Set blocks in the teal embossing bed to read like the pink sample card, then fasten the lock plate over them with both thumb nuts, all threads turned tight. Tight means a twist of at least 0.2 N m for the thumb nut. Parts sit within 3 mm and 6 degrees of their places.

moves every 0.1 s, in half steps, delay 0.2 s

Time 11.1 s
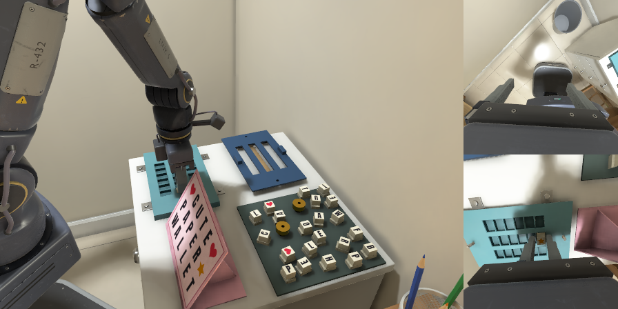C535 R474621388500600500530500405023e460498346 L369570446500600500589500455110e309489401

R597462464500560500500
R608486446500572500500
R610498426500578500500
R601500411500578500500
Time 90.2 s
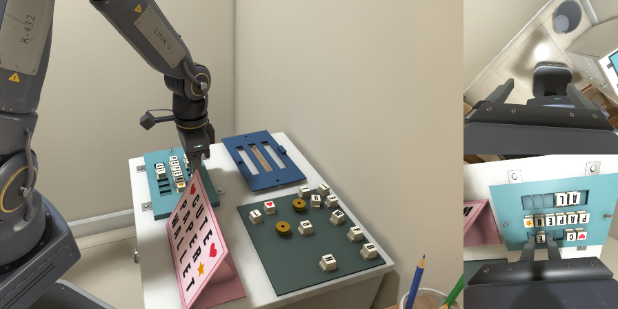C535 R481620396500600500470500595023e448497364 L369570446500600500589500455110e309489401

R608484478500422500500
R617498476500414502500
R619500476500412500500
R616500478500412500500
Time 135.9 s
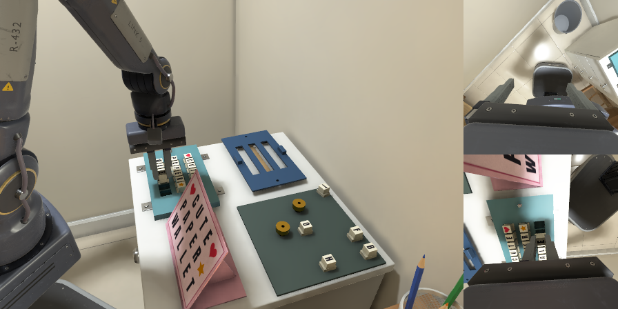C535 R463616391499600499405499469017e449493349 L369570446500600500589500455110e309489401

hold
hold
R500500498
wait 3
R500506500502500498500
R500514500
R498518500
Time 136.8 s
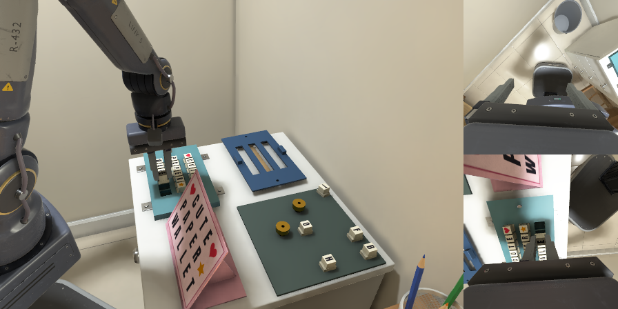C535 R463616390499600500405499470017e449493349 L369570446500600500589500455110e309489401

R498518500
R500516498
R500512498
R500510498
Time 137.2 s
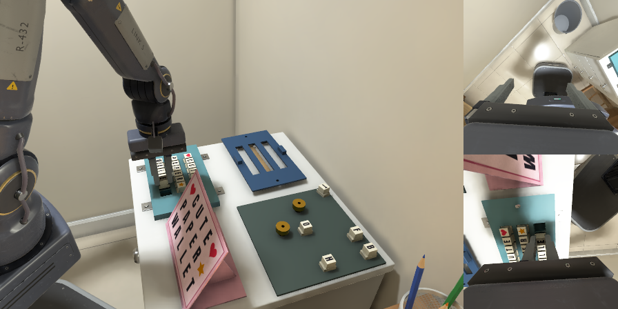C535 R463620391500600500405500470017e450494352 L369570446500600500589500455110e309489401

R500508500500500498510
R500504500500500498506
hold
hold
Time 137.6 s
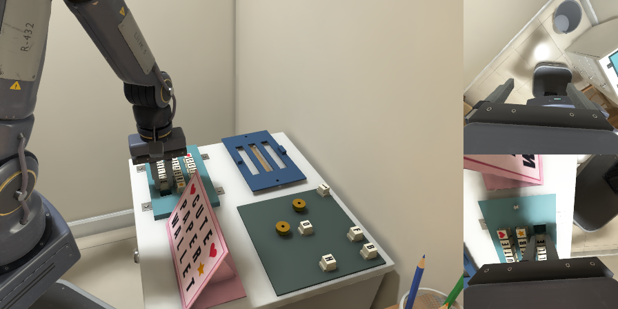C535 R463622391500600500405500470017e451495355 L369570446500600500589500455110e309489401

R498496498
R498482498
R504464499502502500500
R529446499504514501500
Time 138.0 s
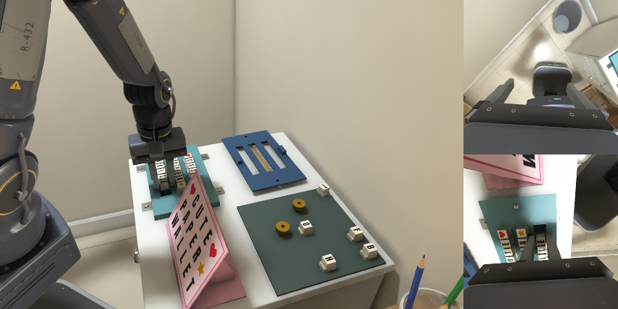C535 R463622391500600500405501470023e451495355 L369570446500600500589500455110e309489401

R558440497506526501500
R591458495506540501500
R611484495506548501500
R621498495506552501500
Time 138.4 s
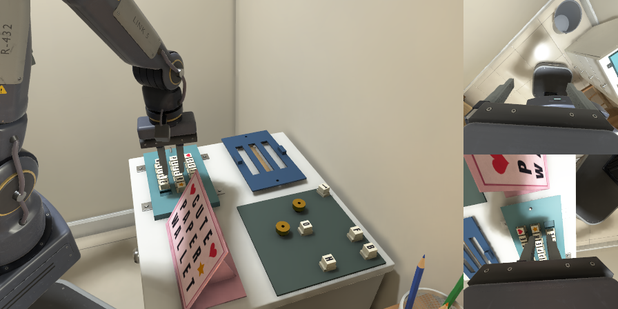C535 R472611390500600504401501483023e449492345 L369570446500600500589500455110e309489401

R622500493508552500500
R622500493509552498500
R620498493507552495500e534526535
R622498493505554495500
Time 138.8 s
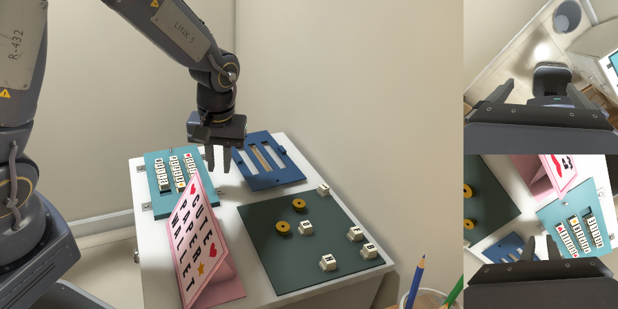C535 R498610389501600508402500521023e455496347 L369570446500600500589500455110e309489401

R621498495507552495500
R619498494507552495500
R622498493505552495500
R619500494503552494500
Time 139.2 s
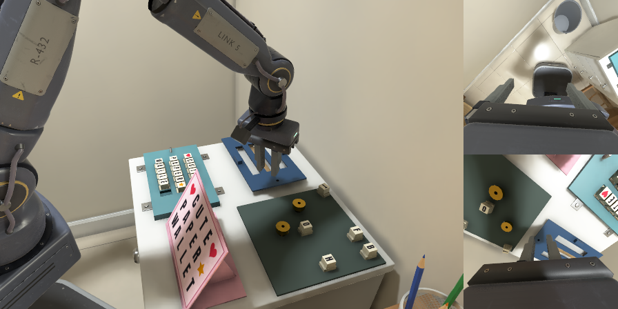C535 R524610388508599511418500557023e464502354 L369570446500600500589500455110e309489401

R613504495503550494500
R580518495503536496500
R545532497502522498500
R516528499500508498500
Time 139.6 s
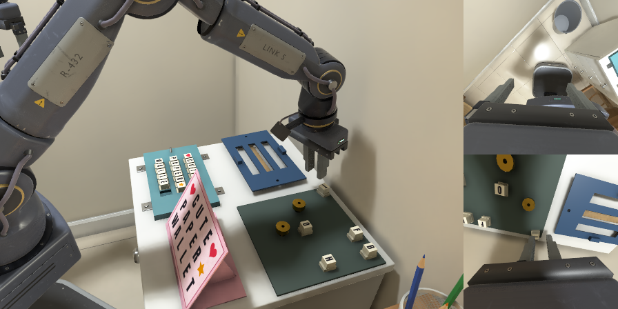C535 R549611387514599509444500583023e474513361 L369570446500600500589500455110e309489400

R504516501
R498504500
R496502499
hold
